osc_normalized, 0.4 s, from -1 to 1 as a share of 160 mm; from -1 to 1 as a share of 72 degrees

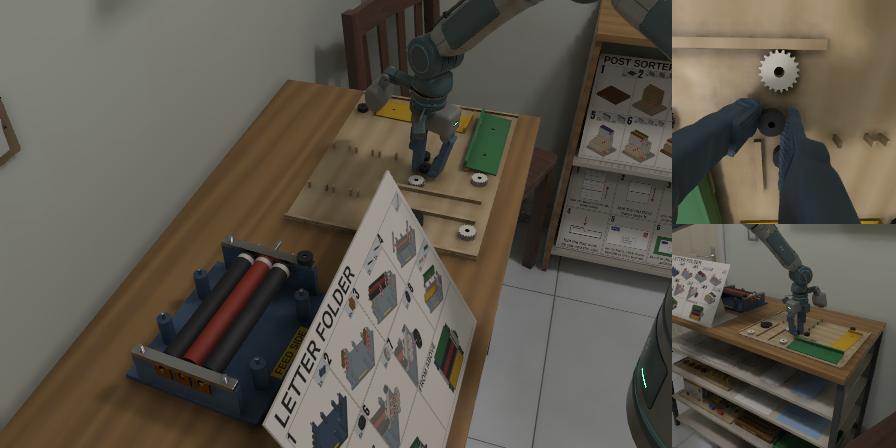R 605 -361 20, 6 -2 -100, 96 -26 6, 24. Base. Camera 345 720 816, 29 -70 -65, -93 -36 -3

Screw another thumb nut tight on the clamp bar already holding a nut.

[0.005, 0.007, 0.129, -0.005, 0.004, 0.014, 0.74, 0.000, 0.000, 0.000]
